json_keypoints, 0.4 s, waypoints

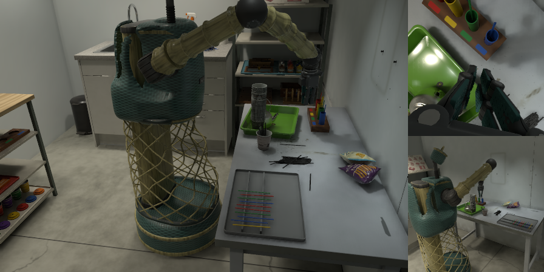R 713 135 172, 1 12 -99, 59 -80 -9, 11. Base. Camera 874 -1502 778, -37 82 -45, 92 39 -4
{"arm": {"points": [712.1, 120.7, 291.6, 703.8, 147.9, 173.9, 722.2, 123.1, 171.0]}, "base": [0.0, 0.0, 0.000]}

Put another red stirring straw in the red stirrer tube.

{"arm": {"points": [725.9, 24.2, 281.6, 704.0, 43.0, 164.1, 721.2, 17.4, 160.9]}}
